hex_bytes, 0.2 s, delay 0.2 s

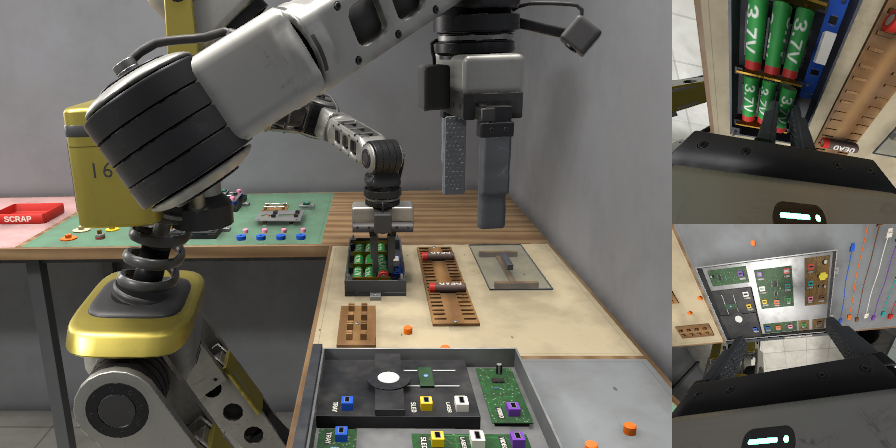R 114 134 548, 0 100 0, 7 0 -100, 110. L 76 410 1141, 0 100 1, 100 0 -6, 17. Base. Camera 449, -1 27 96, 100 3 0

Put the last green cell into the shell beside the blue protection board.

800800800800800800000800800800800800800FFF800800800
